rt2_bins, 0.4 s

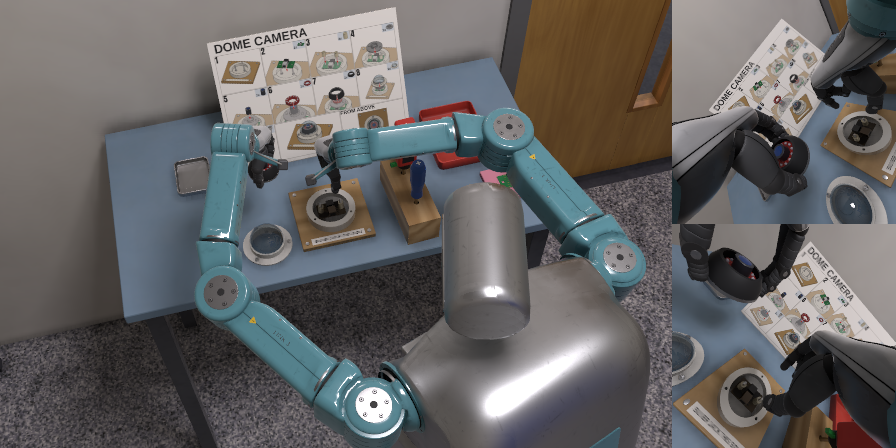R 625 -6 135, 0 0 -100, 98 -20 0, 29, tips 15 17 124, 15 77 126, 6 43 74. L 678 117 193, 0 0 -100, -78 62 0, 55, tips 15 -11 124, 24 -82 125, 6 -81 125. Base. Camera -343 524 1487, 51 -28 -81, -53 -85 -4

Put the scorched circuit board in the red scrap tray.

0 129 129 101 129 129 109 178 128 128 128 128 128 128 128 128 128 128 128 128 128 128 128 147 128 128 128 128 128 128 128 128 128 128 128 128
